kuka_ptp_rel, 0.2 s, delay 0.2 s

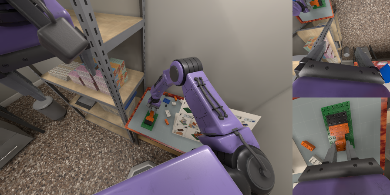R joints 112 2 1 84 26 -46 43, 492 -213 57, -18 18 -97, 70 72 0, 30. L joints 161 27 78 98 87 135 -135, 328 79 621, 26 14 -96, -45 89 1, 94. Torso joints 826. Base. Camera 122 -26 756, 59 -21 -78, -34 -94 0

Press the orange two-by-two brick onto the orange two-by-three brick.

R: PTP_REL {A1 -0.49, A2 0.00, A3 0.02, A4 -0.31, A5 -0.04, A6 0.23, A7 -0.12}
R: GRIP(0.6)
L: PTP_REL {A1 0.03, A2 0.05, A3 0.02, A4 0.05, A5 0.01, A6 0.02, A7 0.01}
